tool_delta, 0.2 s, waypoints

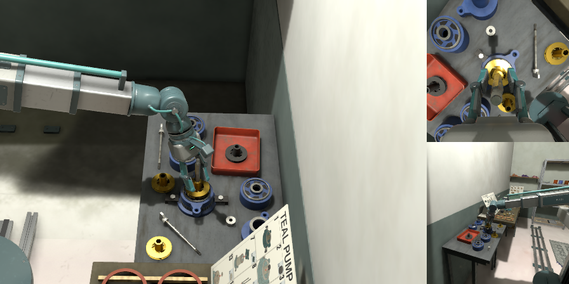R 6 1204 973, 28 91 -29, -71 0 -70, 39. Base. Camera 1252, 3 73 68, 100 -4 0

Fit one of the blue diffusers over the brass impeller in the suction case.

R502499482
